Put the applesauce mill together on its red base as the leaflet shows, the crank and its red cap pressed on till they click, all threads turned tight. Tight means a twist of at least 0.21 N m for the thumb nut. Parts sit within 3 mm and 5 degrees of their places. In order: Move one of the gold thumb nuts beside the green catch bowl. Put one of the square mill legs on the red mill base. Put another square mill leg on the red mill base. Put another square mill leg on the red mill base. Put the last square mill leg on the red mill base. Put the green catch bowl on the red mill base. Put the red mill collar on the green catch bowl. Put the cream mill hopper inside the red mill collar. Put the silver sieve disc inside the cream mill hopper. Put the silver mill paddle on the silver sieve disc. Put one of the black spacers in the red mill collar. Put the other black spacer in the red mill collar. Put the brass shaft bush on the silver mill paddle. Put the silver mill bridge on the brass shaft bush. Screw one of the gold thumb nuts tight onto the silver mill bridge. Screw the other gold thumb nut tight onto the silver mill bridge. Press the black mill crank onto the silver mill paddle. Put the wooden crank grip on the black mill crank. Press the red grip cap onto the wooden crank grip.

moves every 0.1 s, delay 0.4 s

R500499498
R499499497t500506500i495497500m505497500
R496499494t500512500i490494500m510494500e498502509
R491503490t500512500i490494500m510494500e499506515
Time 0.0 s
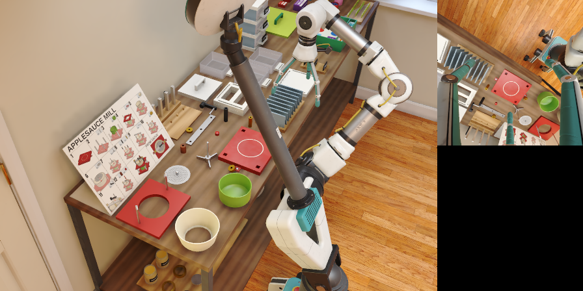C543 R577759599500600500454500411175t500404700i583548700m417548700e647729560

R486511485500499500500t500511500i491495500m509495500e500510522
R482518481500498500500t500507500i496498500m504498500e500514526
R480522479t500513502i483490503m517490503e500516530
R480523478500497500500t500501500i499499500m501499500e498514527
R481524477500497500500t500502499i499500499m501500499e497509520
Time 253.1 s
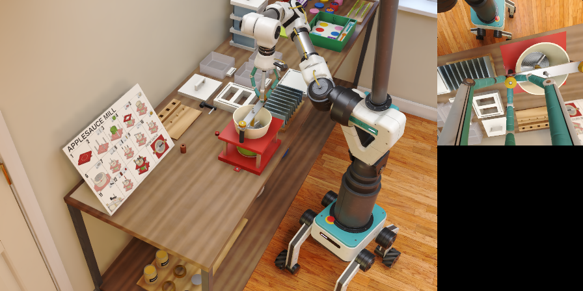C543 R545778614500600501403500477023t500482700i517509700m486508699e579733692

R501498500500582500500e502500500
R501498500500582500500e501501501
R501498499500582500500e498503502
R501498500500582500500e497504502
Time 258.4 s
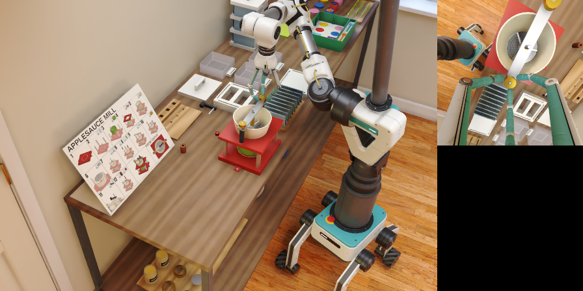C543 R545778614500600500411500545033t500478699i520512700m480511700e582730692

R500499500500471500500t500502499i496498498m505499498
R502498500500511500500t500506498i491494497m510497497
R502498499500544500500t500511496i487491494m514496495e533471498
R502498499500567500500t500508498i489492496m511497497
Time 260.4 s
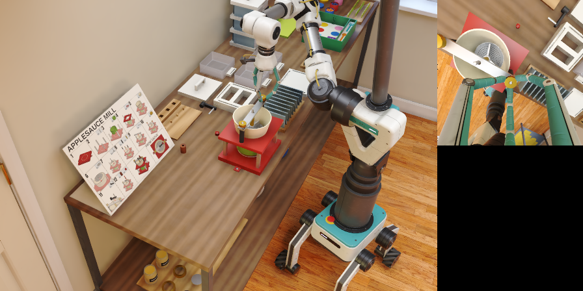C543 R545779614501600500556500583022t500483699i517510700m485508700e590723690

R502498500501582500500e498503501
R502498500500583500500e496505502
R502498500500583500500e500501501
R502498500500583500500e501500500
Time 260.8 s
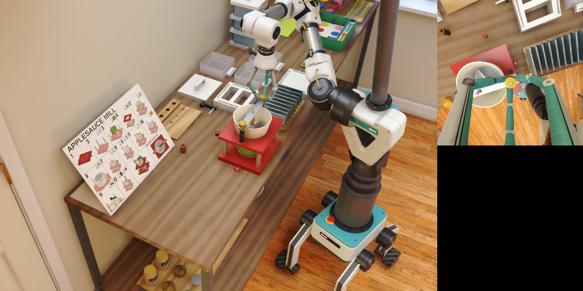C543 R545779614500600499600500509022t500483699i517510700m485508700e591723690

R502499500500582500500t500506498i487493495m510496496e505496498
R502499499500582500500e510491496
R502498500500578500500e510490496
R502498500500557500500e505494497
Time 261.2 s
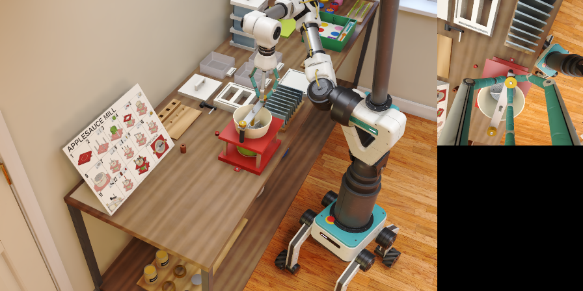C543 R545779614500600499569500427022t500483699i517510700m485508700e591723690

R501498500500533500500
hold
hold
hold
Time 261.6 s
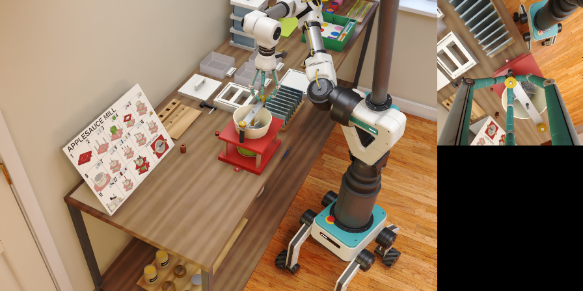C543 R545779614499600500498500400022t500483699i517509700m485508699e593721689

hold
R502498499500499500500t500504499i489495497m507497498
R502498499500493500500t500501499i496498499m502499499
R502498499500472500500t500499500i501500500m499500500
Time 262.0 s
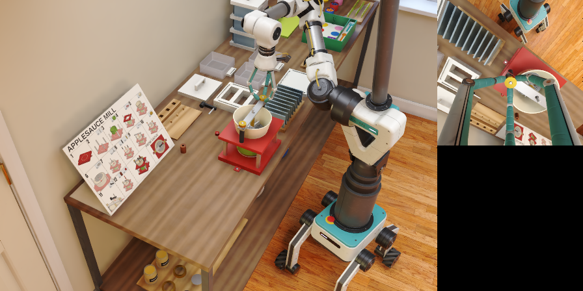C543 R545779614500600500460500408022t500483699i517509700m486508699e594720688

R502498500500449500500t500499500i501501500m499501500
R501498500500432500500t500499500i502501500m499502500e464537512
R501499500500423500500t500498500i502501500e471529508
R501499500500420501500t500497500i502501500m499501500e485516504
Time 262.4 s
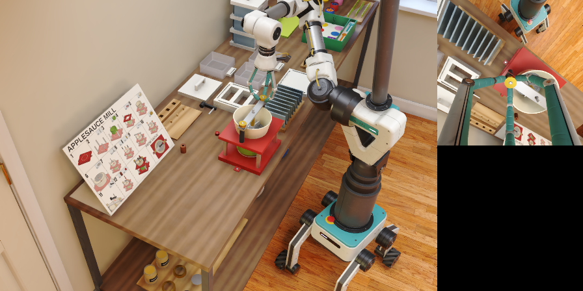C543 R545779614500600500463500407024t500482699i517510700m484508700e594720688

R502498500500419500500t500498500m498502500e495506502
R502498500500418500500e501501501
R502499499500418500500e498503501
R501499499500418500500t500499500e498503501
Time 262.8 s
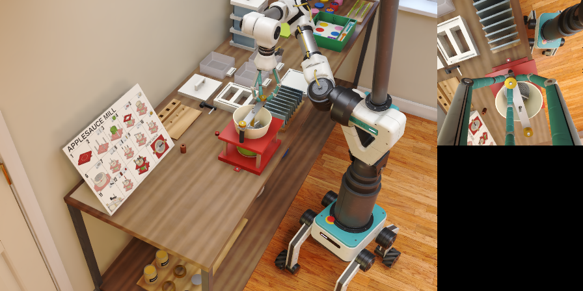C543 R545779614500600500533500406029t500480699i519511700m483510700e584729692

R502499499499418500500e499503501
R501499500499418500500e501501501
R501498500499418500500e501500501
R501498500500418501500i500500499e498503501
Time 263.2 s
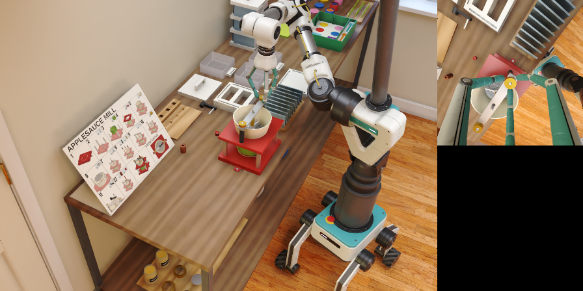C543 R545779614500600500594500467032t500478699i520512700m481511700e583730692

R502499500500418501500e497503501
R502499499500418501500e499502501
R502499499500418500500e498503501
R502498500500418500500e498504501
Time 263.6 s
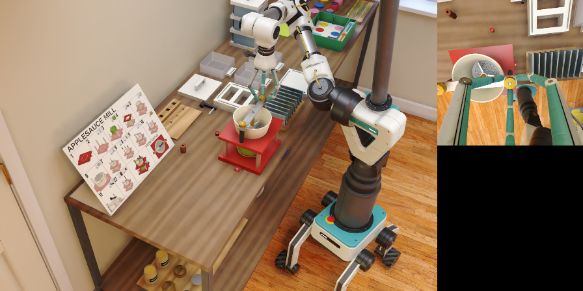C543 R545779614501600500585499553033t500477699i520512700m481511700e583730692

R501499499500418500500e499503501
R501498500499418500500e502501501
R502498500499418500500e504499501
R502499500500418500500e499502501
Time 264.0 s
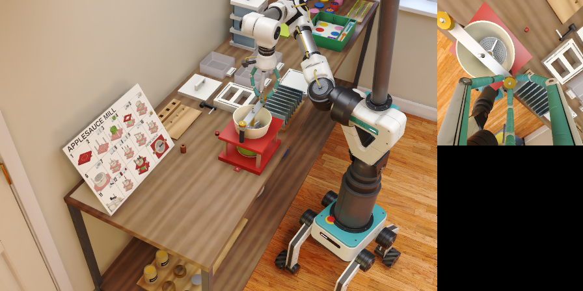C543 R545779614500600500512500599033t500477699i520512699m481511700e582730692

R501499499500418500500e498503501
R501499499500418500500e498503501
R501499500500418500500t500502500i498499500m503498499e493509502
R502498500500418500500t500504500i496498500m505497499e479523504
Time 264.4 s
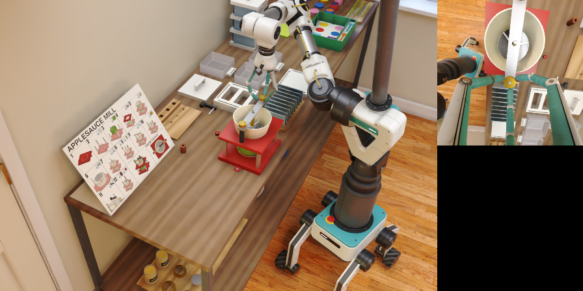C543 R545779614500600500430500571033t500477699i520512699m481511700e583730692

R502499500500422500500m504497500e464536503
R501499500500442500500t500504500i496498500m503498500
R501499499500470500500t500504500i501500500m500501500
R502498499500510500500t500501499i499498499m503499499e509493501
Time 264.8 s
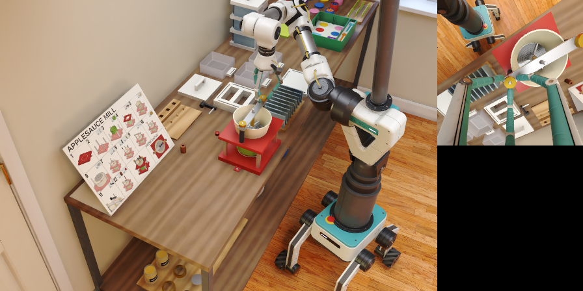C543 R545779614500600500400500490030t500479699i519511699m482510699e582730692

R502498499500544500500t500505498i493494497m508496497
R502498500501567500500t500507498i490493497m511493497e550455495
R502498500500577500500t500507498i490495497m509493497
R502498499500580500500i490496497m508493497e537467492
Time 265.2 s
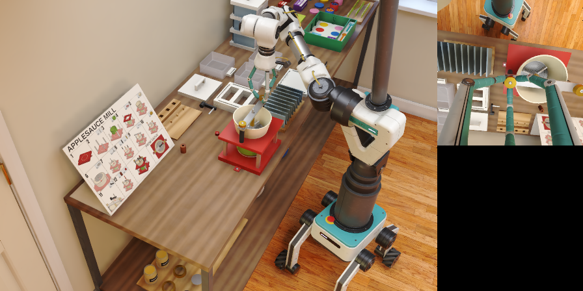C543 R545779614500600500422500437026t500482700i517511700m483509700e573739692

R501498499500581501500e517485496
R501499500500582501500m507492497e507494499
R501499500500582500500e503498500
R501498500500582500500e501501500
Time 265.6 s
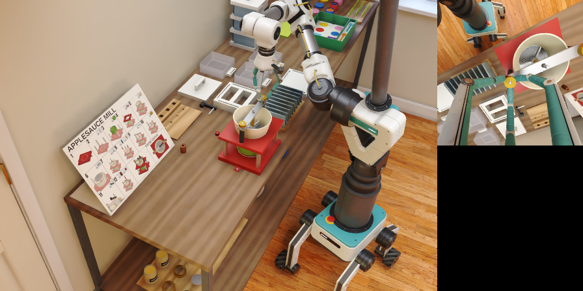C543 R545779614500600501400500501023t500482699i517509699m486509699e585728691

R501498499500582500500e498503501
R501498499500582500500e499503501
R501498500500583500500e502501501
R502499500500583500500e501501501
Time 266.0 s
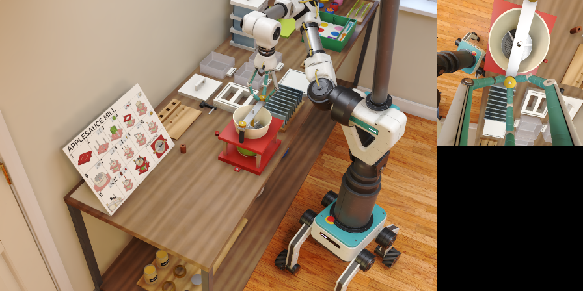C543 R545779614500600501429500571023t500481699i516509699m485508699e590723690

R501499500501582500500e499503501
R501499500501582500500e497505502
R501498500501582500500e496506502
R501498500500582500500e501502501
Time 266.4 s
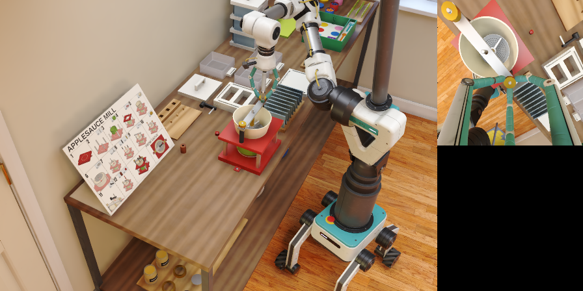C543 R545779614501600500511500599023t500482699i515510699m485508699e590723690

R502498500500582500500e502500501
R502499500500583500500i492496498m508492497e502501501
R502499500501583500500e499502501
R501499500501582500500e497503501
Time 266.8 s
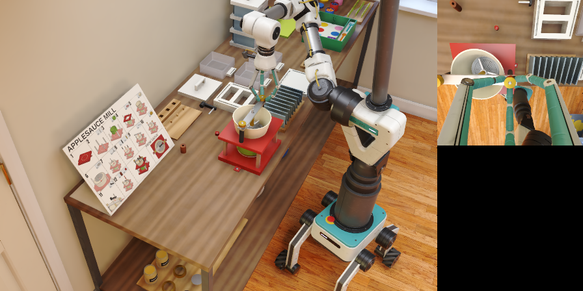C543 R545779614501600500590500544023t500482699i515510699m484508699e590723690

R502498500501582500500e499501500
R502498500500582500500e501500500
R502499500500582500500t500508498i492495497m509492496e504497499
R502499500500582500500e506494498
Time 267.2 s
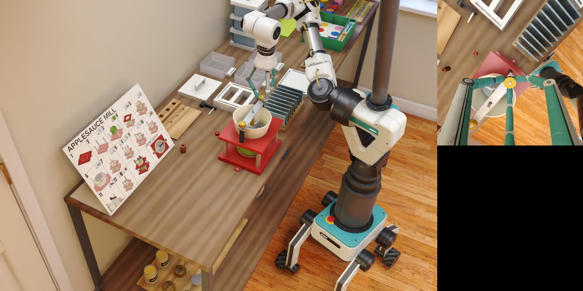C543 R545779614500600499594500467023t500482699i515510699m484508700e591723690

R502499500500578500500m510491496e516484493
R501498500500558500500i491494497
R501498500500534500500
hold
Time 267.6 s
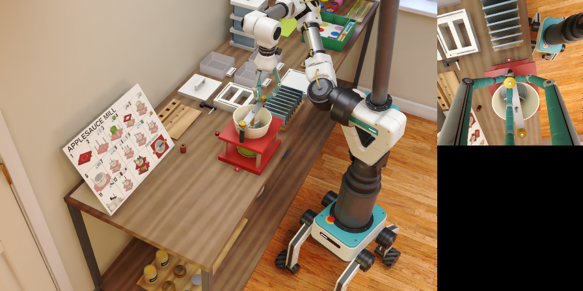C543 R545779614499600500523500403023t500482699i515510699m484507699e592723690

hold
hold
hold
R502498500500498500500t500506498i493496498m507493497
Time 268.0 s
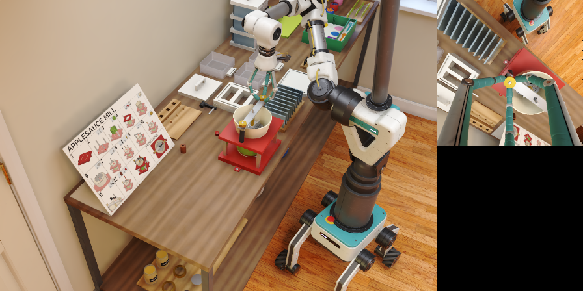C543 R545779614500600500464500407023t500482699i515510699m484507699e596718687

R502498500500493500500t500502499i498499499m502498499
R502499500500473500500t500499500i501500500m499500500
R502499500500452500500t500499500i501500500m499501500e464537515
R501499500500435500500t500498500i502500500m499501500
R501499500500427501500t500497500i502501500m499501500e460539512
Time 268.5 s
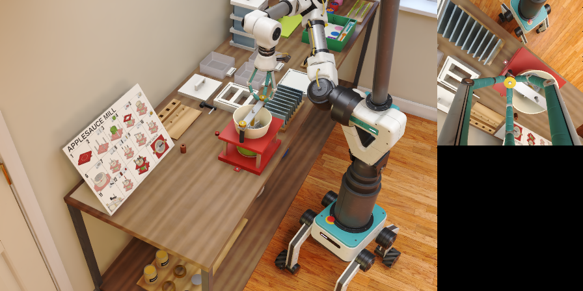C543 R545779614500600500462500408023t500482699i515510699m484507699e597717687

R501499500500424501500t500498500i502501500m499501500e476523506
R502498500500423501500i502501500m497502500e492508502
R502498499500423500500m498502500e496504501
R501499499500423500500t500499500e499501500
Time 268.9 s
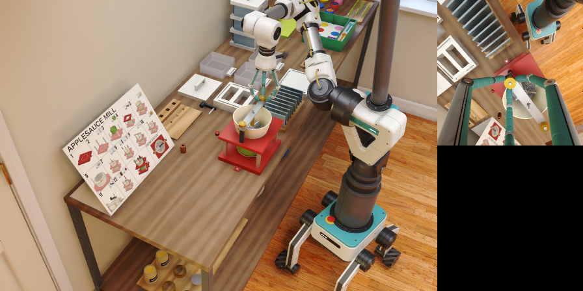C543 R546779614500600500502500400027t500480699i517511699m482508700e588726691

R501499499500422500500m500501500e497504500
R502499500500422500500e499502501
R502498500500422500500i501500500e501500500
R502498500500422500500e500501501
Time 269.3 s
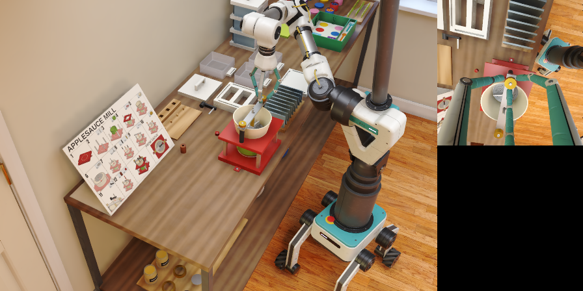C543 R545779614500600499575500434032t500478699i519512699m479510700e583731692

R502498500499423501500e501501500
R501499499499422500500e497504501
R501499499499422500500m500501500e499502501
R501499499500422500500e500500501
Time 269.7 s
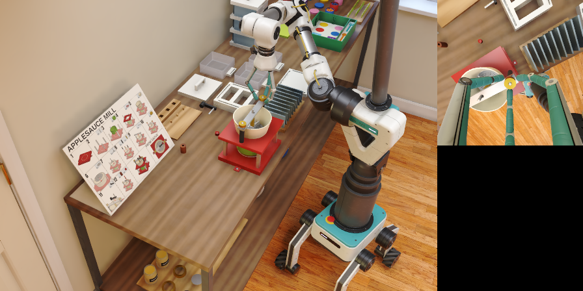C543 R545779614501600500599499513033t500477699i520512699m479511700e582731692

R501499500500423501500e500501501
R502499500500423501500e501501501
R502499500500422500500e498504501
R502499499500422500500e499503501
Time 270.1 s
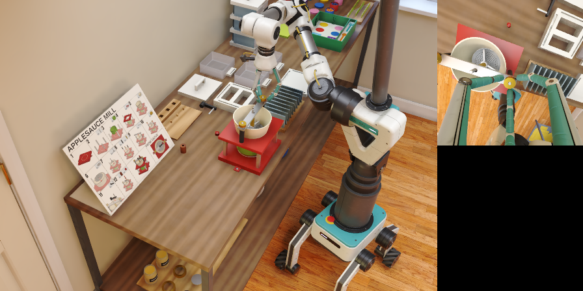C543 R545779614501600500555500583034t500477699i520512699m480511700e582730692

R502498499500422500500e501501501
R502498500499422500500e500502501
R502498500500422500500e501502501
R501499500500422500500e498505501
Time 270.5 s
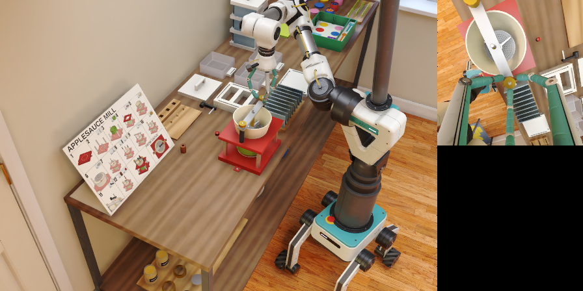C543 R545779614500600501475500597034t500477699i520512699m480512700e582730692

R501499500500422500500e499503501
R501499500500426500500e491511503
R502499500500446500500
R501499499500469500500
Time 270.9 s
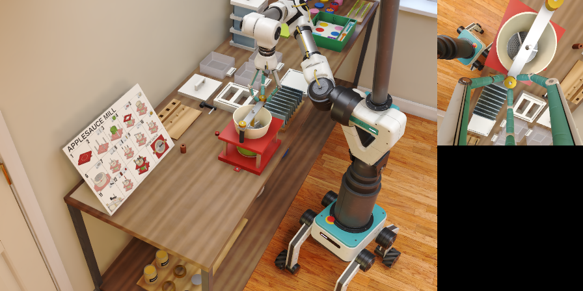C543 R546779614500600500410500545034t500477699i520512699m480512700e583730692

R501499499
hold
hold
hold
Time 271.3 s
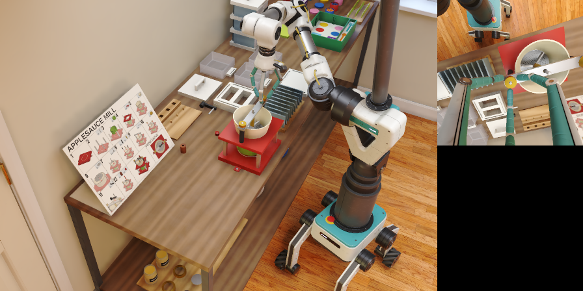C543 R545779614499600500405500468034t500477699i520512699m480512700e581732692

R502499499500501500500t500501501i499499500m501499500
Rt500503499i495497498m506496498
Rt500501500i498499500m502499500
R502499500500501500500t500504500i497498500m504498500
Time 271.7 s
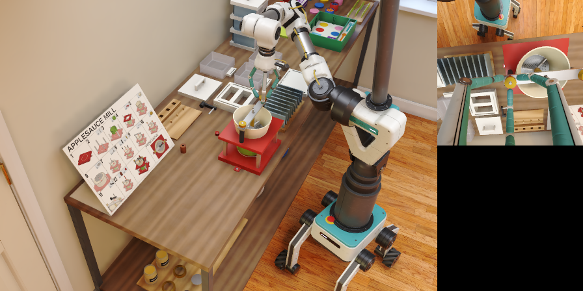C543 R545779614500600500410500457034t500477699i520512699m480512700e579733692

Rm499501501
Rt500504500i497498500
Rt500504498i493496498m508495497
Rt500510496i485491495m516490494
Rt500510496i485491494m516490494
Rt500512496i483489493m517490494
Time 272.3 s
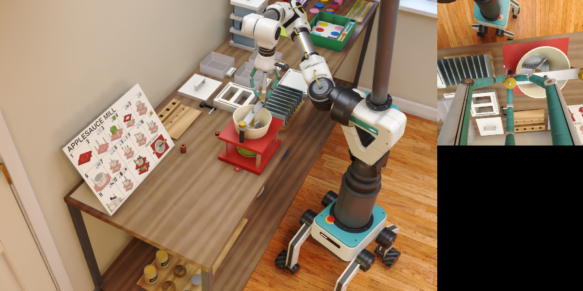C543 R546779614500600500409500459026t500481699i517510699m483510700e579733692

hold
R501498500500504500500
R502498499500523500500e518485498
R502498499500545500500
R502498500500563500500e537467491
R502498499500571500500e522480495
R501498500500575501500m515489494e510492498
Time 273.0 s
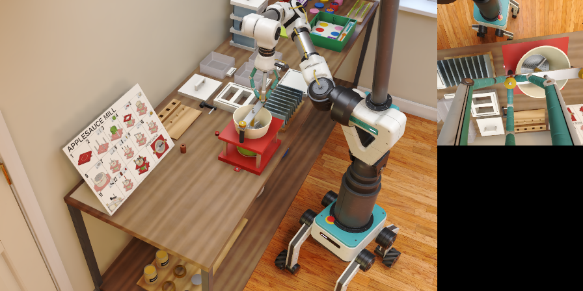C543 R545779614500600500408500461022t500483698i516509699m485509699e580733692

R501498500500576500500e501500500
R501498500500576500500e500502500
R501498499500576500500e500502500
R501498499500576500500i482491493m514488494e500501500
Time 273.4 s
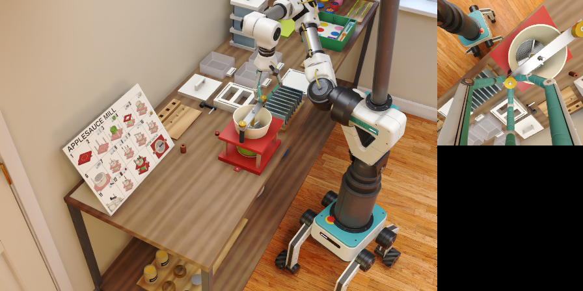C543 R546779614500600501403500525022t500483698i516508699m486510699e589724690

R501498500500576500500e500501501
R502498500501577500500e500501501
R502498500501577500500e500501501
R502498500501576500500e500501501
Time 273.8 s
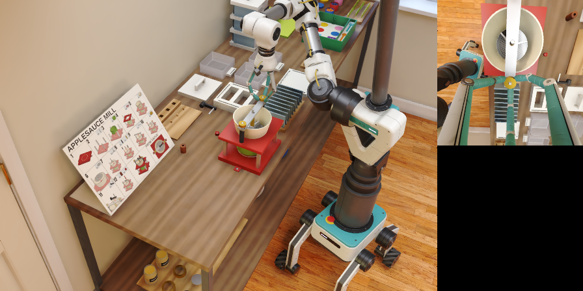C543 R546779614501600500453500588022t500483698i516508699m486509699e590723690

R501498500500576500500e501502501
R502498500500576500500e501502501
R502498500500577500500e502502501
R502498500501577500500e501501500
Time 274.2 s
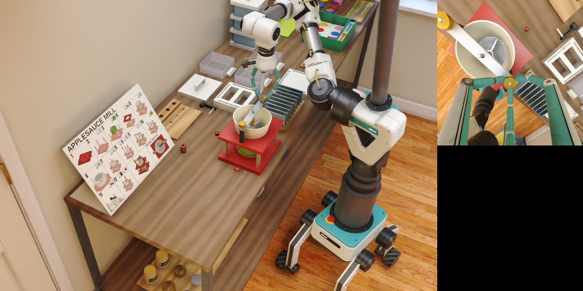C543 R546779614501600500534500594022t500482698i516509699m485509699e590723690

R502498500501577500500i484490494e497504501
R501498500501576500500e495505502
R501498500500572500500e497504502
R501498500500553500500e500501501
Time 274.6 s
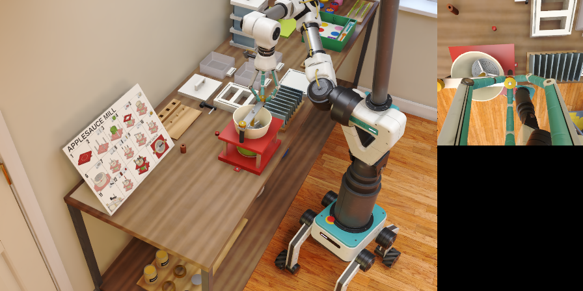C543 R546779614501600499592500538022t500482698i516508699m485509699e591723690

R502498500500531500500t500514496i478492492m514484493
Rt501516495i474492490m515481492
Rt501518494i470492488m517480490
Rt501517494i469491488m519485491
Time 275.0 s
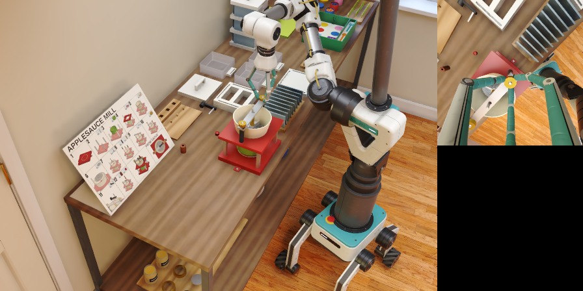C543 R545779614500600499592500460022t500482698i518506699m487511699e590724690

Rt501517494i469492488m519486491
R502498500500504500500t501516494i470492488e497503501
R501498500500518500500e496504502
R501498500500531501500e499502501
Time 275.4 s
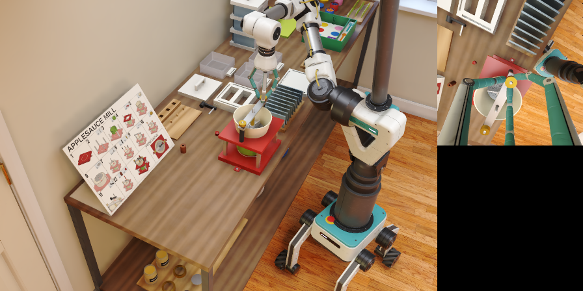C543 R545779614500600499583499444021t500484698i519506699m486506698e591723690

R501498500500529501500
hold
R502498500500509500500t501515495i468493488
hold
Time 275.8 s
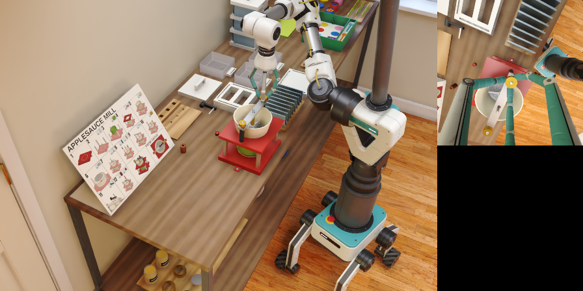C543 R545779614500600499578499437021t500485698i519507699m487507698e591724690

Rt501514495i467495488m517483491
Rt501514495
R502498500500503500500t501514496i466496488e495505502
R502498500501517500500t501514496e494506502
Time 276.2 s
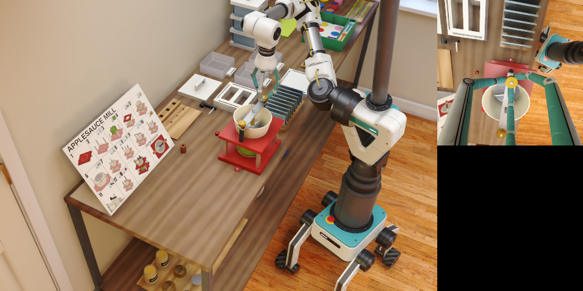C543 R545779614500600499563500422021t500485697i520506699m488509698e591723690

R502498500501530500500t502514495e497503501
R502498500500529500500t502514495i466497487m517482491
Rt502514495i465497487
Rt502513495i464498487e499501501
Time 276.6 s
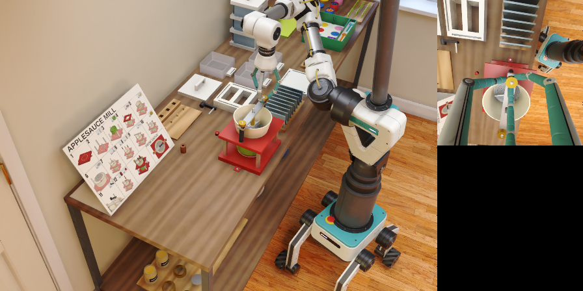C543 R545779614500600499561499421021t500485698i519506699m488509698e591723690

Rt502513496m516481491
Rt502513496i464499487m516480491
Rt502513496
R501498499500503501500t502513496
